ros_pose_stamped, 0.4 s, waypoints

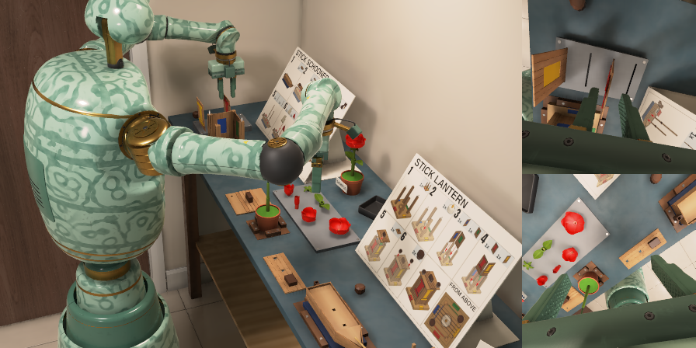R 460 -312 234, 0 0 -100, -58 -82 0, 110. L 579 425 125, 1 0 -100, 99 -14 1, 29. Base. Camera -393 -1575 1143, 41 75 -51, 88 -48 0
right_pose: {position: {x: 0.4600, y: -0.3118, z: 0.2343}, orientation: {x: 0.953, y: -0.303, z: 0.000, w: 0.001}}
right_gripper: {position: 0.1100}
left_pose: {position: {x: 0.5787, y: 0.4252, z: 0.1253}, orientation: {x: 0.755, y: 0.656, z: 0.003, w: 0.001}}
left_gripper: {position: 0.0291}
base: {forward: 0.0000, left: 0.0000, turn_left: 0.000}

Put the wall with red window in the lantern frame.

right_pose: {position: {x: 0.4601, y: -0.3119, z: 0.2343}, orientation: {x: 0.953, y: -0.303, z: 0.000, w: 0.001}}
left_pose: {position: {x: 0.5787, y: 0.4249, z: 0.0987}, orientation: {x: 0.755, y: 0.655, z: 0.004, w: 0.002}}
base: {forward: -0.0002, left: 0.0000, turn_left: -0.001}
